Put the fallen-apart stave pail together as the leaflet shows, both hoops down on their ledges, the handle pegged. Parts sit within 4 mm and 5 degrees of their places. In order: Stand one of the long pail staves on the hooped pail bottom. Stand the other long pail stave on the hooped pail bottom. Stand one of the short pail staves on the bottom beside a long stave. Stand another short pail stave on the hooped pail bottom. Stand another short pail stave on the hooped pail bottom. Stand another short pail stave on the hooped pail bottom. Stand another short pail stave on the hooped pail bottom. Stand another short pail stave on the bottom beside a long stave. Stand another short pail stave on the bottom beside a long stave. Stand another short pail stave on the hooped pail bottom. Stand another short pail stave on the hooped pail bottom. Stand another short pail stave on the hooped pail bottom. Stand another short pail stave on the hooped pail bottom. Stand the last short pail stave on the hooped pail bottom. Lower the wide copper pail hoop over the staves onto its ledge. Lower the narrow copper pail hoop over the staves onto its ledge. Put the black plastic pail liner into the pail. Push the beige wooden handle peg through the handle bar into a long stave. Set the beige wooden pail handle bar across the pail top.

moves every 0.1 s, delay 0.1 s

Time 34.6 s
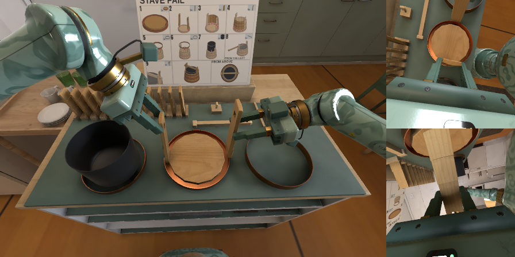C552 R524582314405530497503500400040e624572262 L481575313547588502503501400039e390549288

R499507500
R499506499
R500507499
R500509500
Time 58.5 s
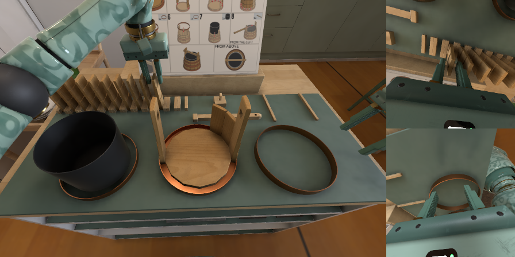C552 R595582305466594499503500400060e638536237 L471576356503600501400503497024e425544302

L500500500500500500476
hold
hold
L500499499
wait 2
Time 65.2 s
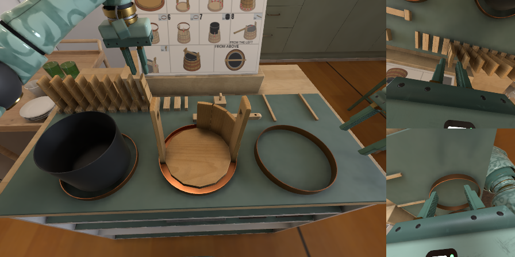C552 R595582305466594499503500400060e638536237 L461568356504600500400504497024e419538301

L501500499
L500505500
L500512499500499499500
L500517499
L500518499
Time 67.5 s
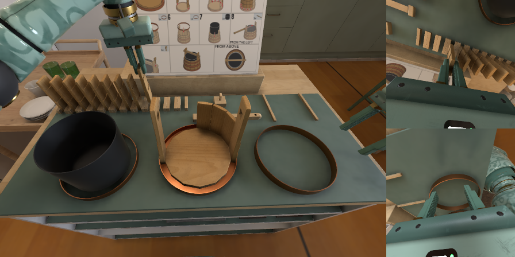C552 R595582305466594499503500400060e638536237 L462567356504600500401504488009e419535301

L530493480499461500500
L533495479499459500500
L533498478499458500500
L533499478500458500500
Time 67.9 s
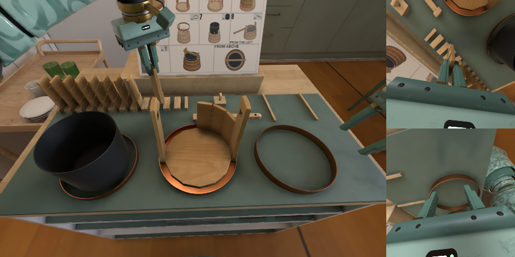C552 R595582305466594499503500400060e638536238 L472563349503600502420503440009e420527301

L533499478500458500500
L533500478500458500500
L530504478500460500500
L526507479501463499500
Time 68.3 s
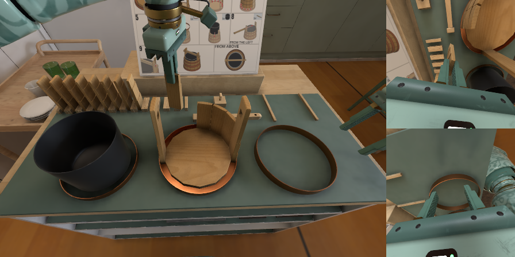C552 R595582305466594499503500400060e638536238 L488563339500600503477503403009e427518300

L517510484501470499500
L508511489500479499500
L502508495500489500500
L500502498500496500500
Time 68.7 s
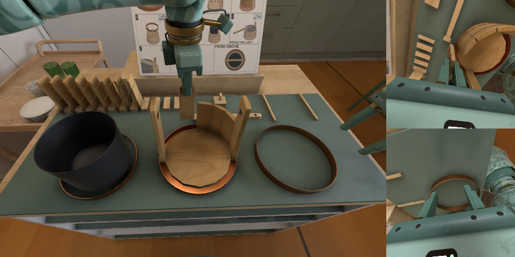C552 R595582305466594499503500400060e638536238 L496568332499600504521504402009e430514299

hold
hold
L501501492
L502503485501500499500
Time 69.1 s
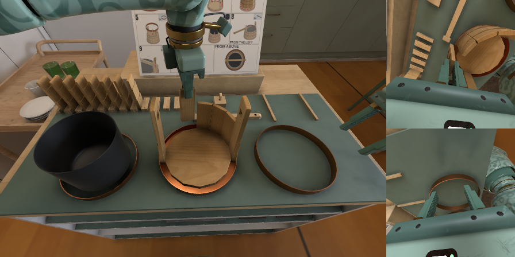C552 R595582305466594499503500400060e638536238 L496568332499600504525504403009e431514299

L502503486
L502502491
L501503495
L501504498
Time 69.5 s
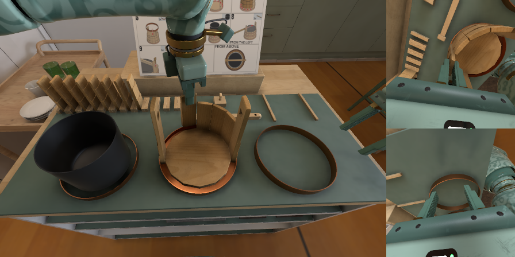C552 R595582305466594499503500400060e638536238 L497570327500600505525505403009e429514299

L500505499
L500507499
L500509499
L500510499
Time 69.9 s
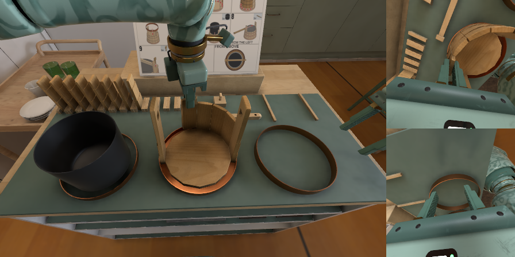C552 R595582305466594499503500400060e638536238 L497572326500600505525504403009e429515299

L500508499
L499505500
hold
hold
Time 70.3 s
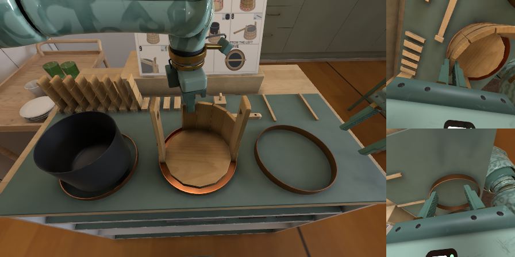C552 R595582305466594499503500400060e638536237 L497576326500600505525505403009e429517300

hold
hold
L500500499501500500515
hold
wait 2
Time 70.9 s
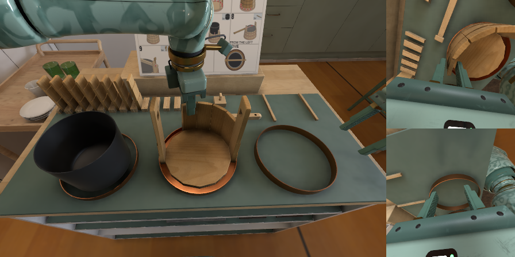C552 R595582305466594499503500400060e638536238 L497576326500600505525505403024e428517300

L500499500
L500495500
L500489499
L500481499
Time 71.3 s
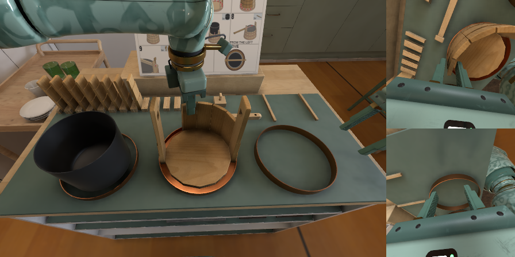C552 R595582305466594499503500400060e638536237 L497575326500600505525505403024e429517300

L499476500500502501500
L496476502499509501500
L491479505498518500500
L480485514498528500500
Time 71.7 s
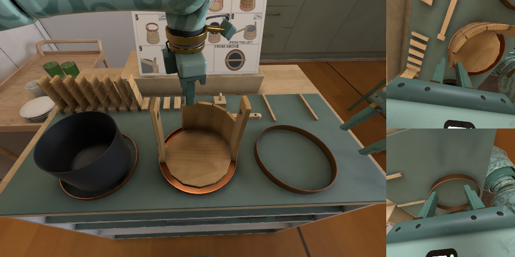C552 R595582305466594499503500400060e638536238 L497566327500600505519505402024e429512299

L468491522498535500500
L460495527498541500500
L456497529498544500500
L455499530498544499500
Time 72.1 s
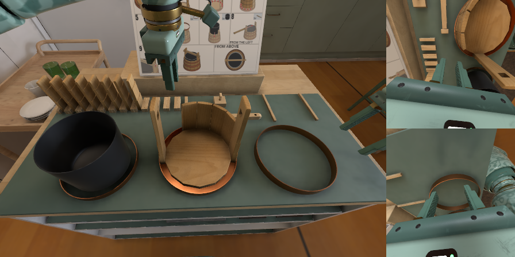C552 R595582305466594499503500400060e638536237 L487562333501600502479502402024e421518299

L456500530499544499500
L456501530499545498500
L456503529499544498500
L460506526499540498500
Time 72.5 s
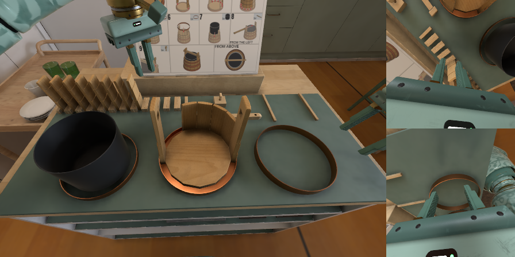C552 R595582305466594499503500400060e638536237 L469561346503600497424501435024e416527299

L468509521500535498500
L480512513500527498500
L491514506501518499500
L498509502501509500500
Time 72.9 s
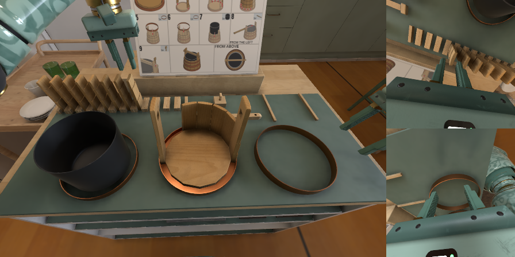C552 R595582305466594499503500400060e638536237 L453565357505600493401504489024e417534300

L500503500
hold
L500499499500500500500
hold
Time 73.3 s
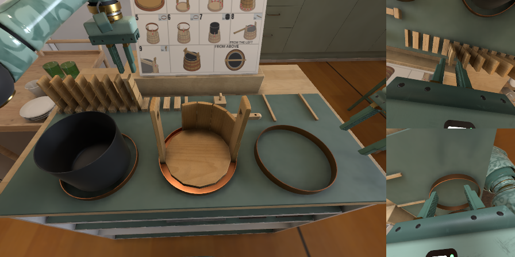C552 R595582305466594499503500400060e638536237 L452568357504600493400504497024e417536301

hold
L500506500
L500513500
L500518500
L500518499
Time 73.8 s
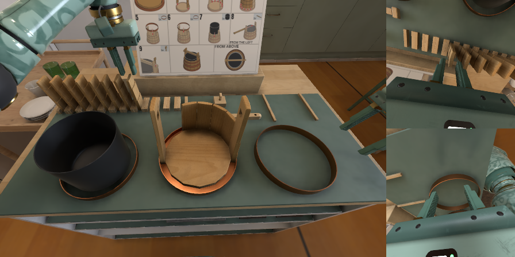C552 R595582305466594499503500400060e638536238 L452570358504600493400504497024e417538301

L500513499
L500506499
L500502499
hold
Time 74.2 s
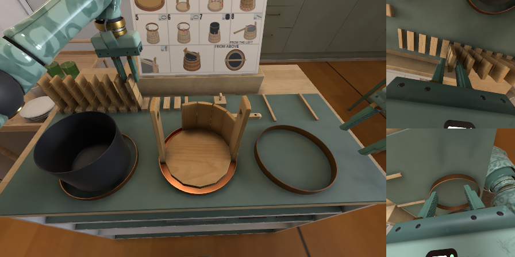C552 R595582305466594499503500400060e638536237 L452576357504600493400504497024e416542300

hold
L500499500500500500476
hold
hold
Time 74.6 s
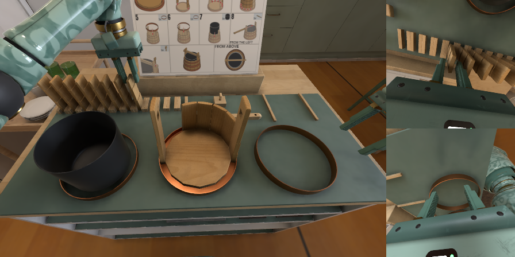C552 R595582305466594499503500400060e638536238 L452576357504600493400504497013e416542300

hold
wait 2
L500496499
L500491499
L500484499
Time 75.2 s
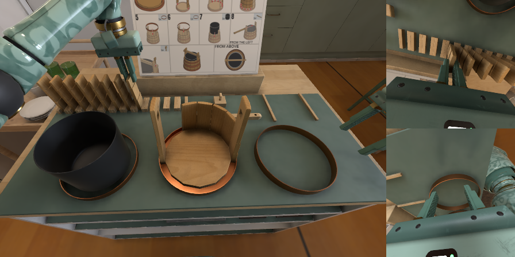C552 R595582305466594499503500400060e638536237 L452575357504600493400504497009e417542300

L500479499500498500500
L501478498501489501500
L504480496501478501500
L511484489501468502500
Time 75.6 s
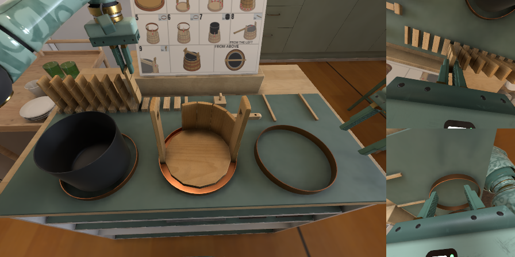C552 R595582305466594499503500400060e638536237 L453567357504600494401503486009e416536300

L518489481501462502500
L522493476500459502500
L524495475500457501500
L525497475501456500500
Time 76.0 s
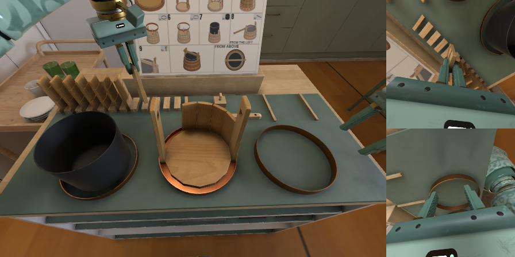C552 R595582305466594499503500400060e638536238 L460563349504600498423501436009e412529298

L524498474501456500500
L524499474500457499500
L525499475500457499500
L525500475501457499500
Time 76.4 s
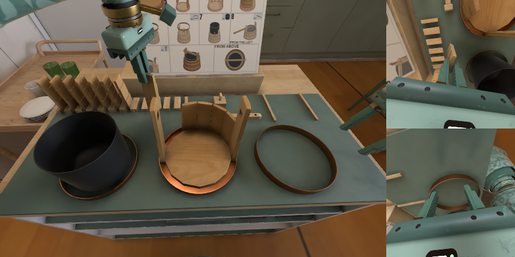C552 R595582305466594499503500400060e638536238 L470563339504600502477503403009e410521296

L525501474501457499500
L523504475501457498500
L521507478501459497500
L515510484501467497500
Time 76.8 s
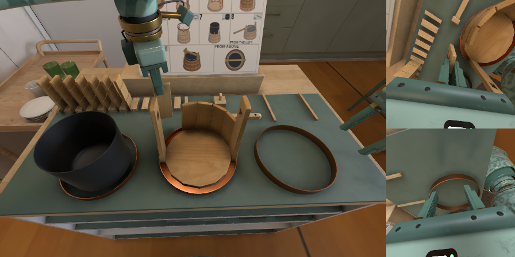C552 R595582305466594499503500400060e638536238 L480564329503600507539505408009e413512294

L509511490500476498500
L504507495500487499500
hold
hold
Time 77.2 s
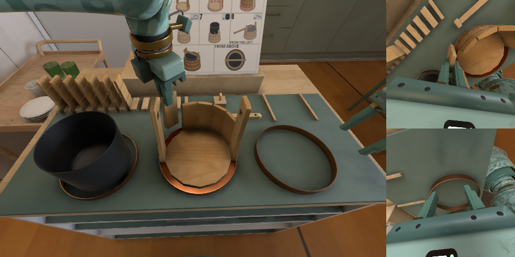C552 R595582305466594499503500400060e638536237 L484568325503600508564504423009e415509294

L500499499500500500500
hold
L501500499
L504502494
L508503489
L509503489501500500500
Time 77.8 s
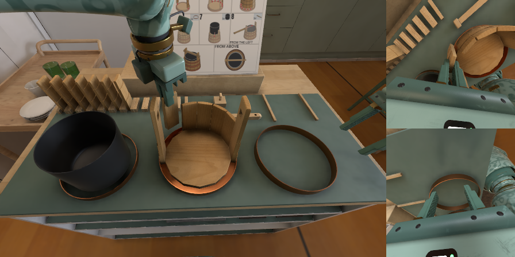C552 R595582305466594499503500400060e638536237 L485569324503600508564504423009e415509294

L506503492
L503503496
L501504498
L500505499
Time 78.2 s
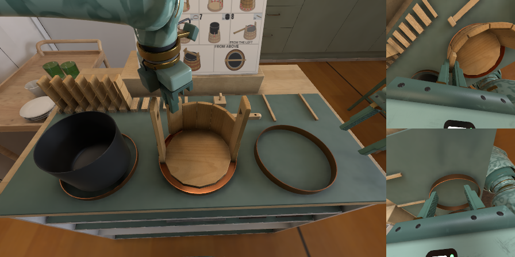C552 R595582305466594499503500400060e638536238 L487570321503600509564505423009e417508294

L500507499
L500509499
L499510499
L499508500
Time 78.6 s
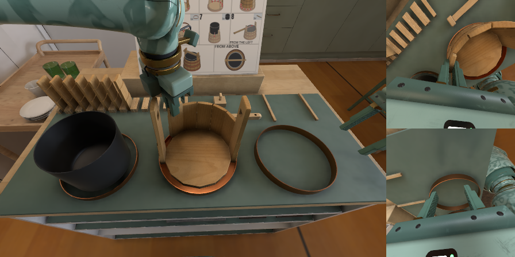C552 R595582305466594499503500400060e638536238 L487573321503600509564505423009e417510295

L500505500
hold
hold
L500501499500500500515
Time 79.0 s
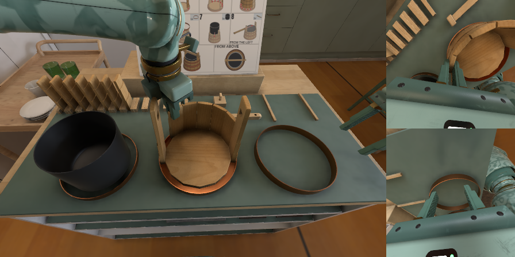C552 R595582305466594499503500400060e638536238 L487576321503600509564505423009e417512296

hold
hold
hold
L499498500
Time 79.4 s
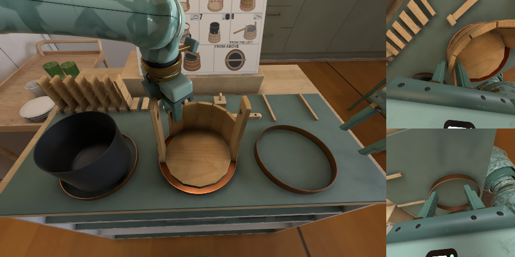C552 R595582305466594499503500400060e638536237 L487576321503600509564505423024e417512296

L499494500
L500489500
L500482499
L500477499500501500500
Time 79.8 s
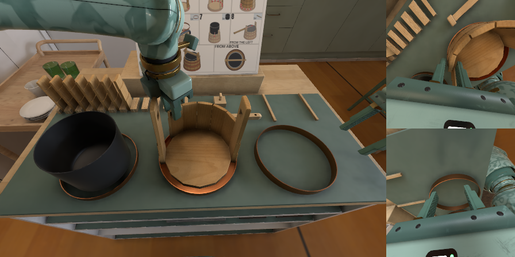C552 R595582305466594499503500400060e638536237 L487574321503600509564505423024e417511295

L497475502500510500500
L492478506500521501500
L482485513501532503500
L473491520501539503500
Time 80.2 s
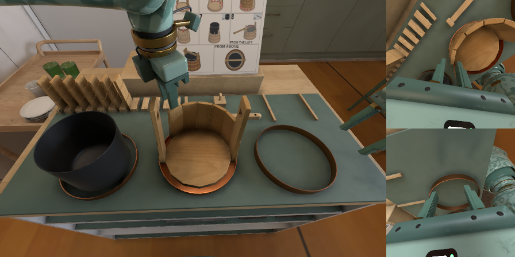C552 R595582305466594499503500400060e638536238 L486564322504600508552505415024e415508294

L467495524501542503500
L465497525502544504500
L465499525502545504500
L465500525502545504500
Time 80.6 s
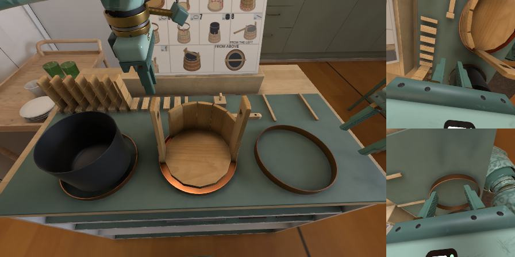C552 R595582305466594499503500400060e638536237 L475562330504600508503507400024e407516293

L465500526502545504500
L465500526502545504500
L465501526502545503500
L466502525502544503500
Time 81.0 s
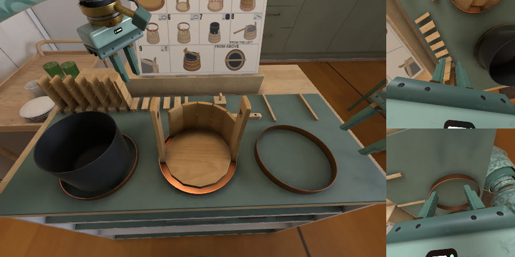C552 R595582305466594499503500400060e638536237 L458561342504600507434508425024e403526294

L468505523502542503500
L473509520502538503500
L482513513502530503500
L492514506502521502500
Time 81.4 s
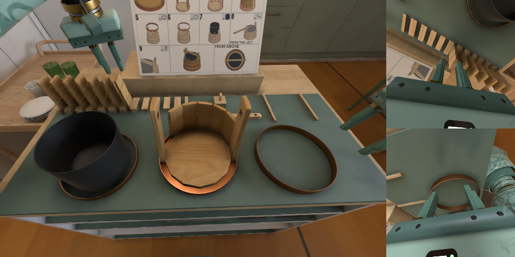C552 R595582305466594499503500400060e638536237 L446563351505600506405506471024e402534294

L498509501501512501500
hold
hold
hold
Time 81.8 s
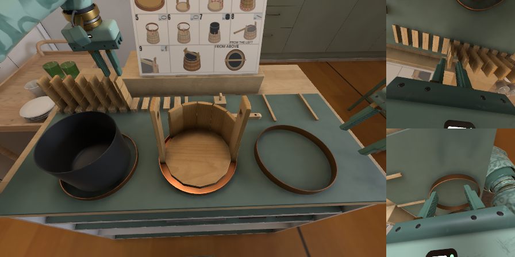C552 R595582305466594499503500400060e638536237 L443568354504600507400504497024e402539294

hold
L501505499
L501512499
L500518500
L499519500
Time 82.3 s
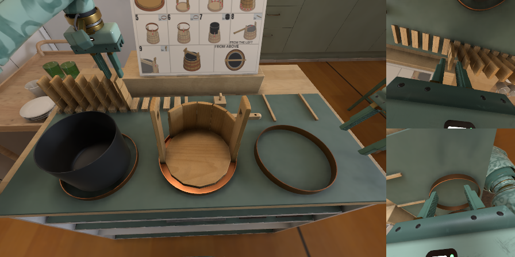C552 R595582305466594499503500400060e638536238 L443570354504600507400504497024e402540294

L500514499
L500506499
L500502499
hold
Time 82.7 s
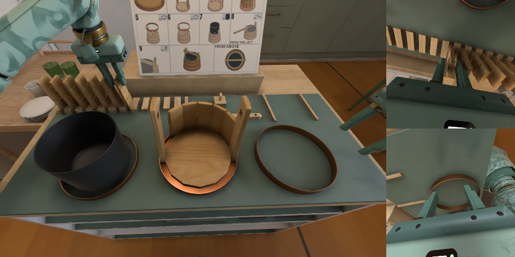C552 R595582305466594499503500400060e638536237 L443576354504600507400504497024e401544294

hold
L500499500501499500476
hold
L500499499500500500500
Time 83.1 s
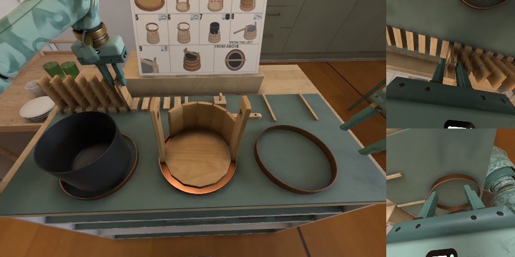C552 R595582305466594499503500400060e638536237 L443576354504600507400504496016e401545294

hold
hold
hold
L500495500
L500491500
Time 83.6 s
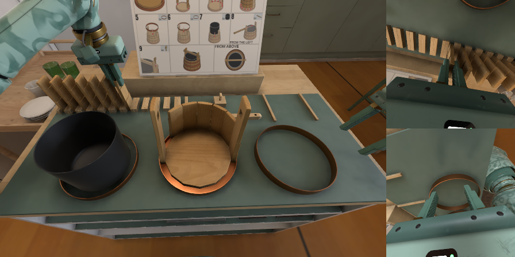C552 R595582305466594499503500400060e638536238 L443576354504600507400504496009e401545294

L500484499
L500480499500498500500
L501478498499488500500
L504480495498476499500
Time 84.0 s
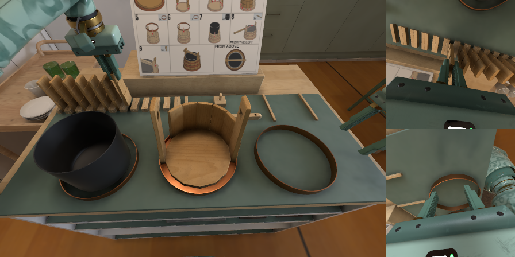C552 R595582305466594499503500400060e638536238 L443569354504600507400504493009e401541294

L511484487497465499500
L518489480497459499500
L521493477497456500500
L522496476497456500500
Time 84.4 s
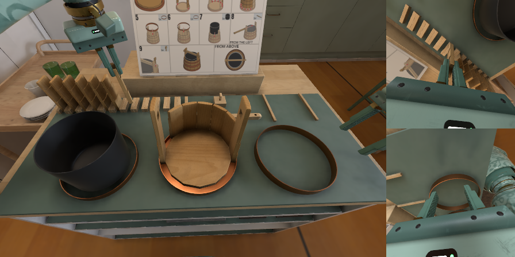C552 R595582305466594499503500400060e638536238 L448564348502600505417504444009e401531294

L523497475497455500500
L523498475498455500500
L523498475498455500500
L523498475498456500500
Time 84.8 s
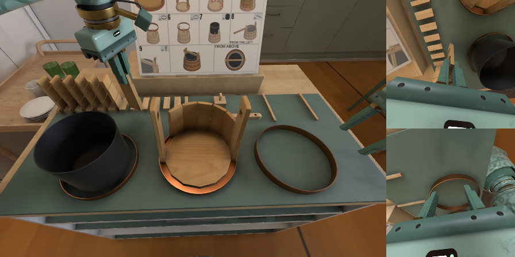C552 R595582305466594499503500400060e638536238 L457563339499600503461502408009e402521292

L523499476499456501500
L523500476499455502500
L523500476499455502500
L523500476499455502500
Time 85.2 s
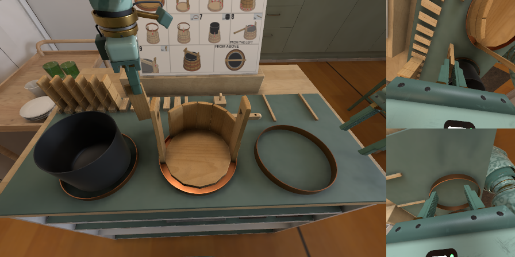C552 R595582305466594499503500400060e638536238 L466563329496600500525501403009e406510291

L522503477500455502500
L521507479500457502500
L516510485500465502500
L510511492500475502500
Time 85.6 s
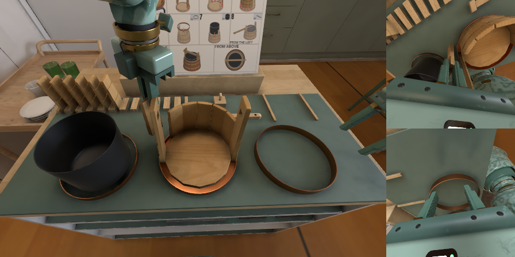C552 R595582305466594499503500400060e638536238 L476565319494600496582503443009e414500289

L504507497500486501500
hold
hold
L507501496
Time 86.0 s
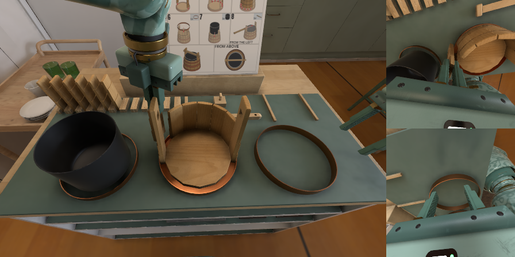C552 R595582305466594499503500400060e638536237 L478568318493600495591504459009e418498289

L513503493501500500500
L513504493
L508503495
L504503497
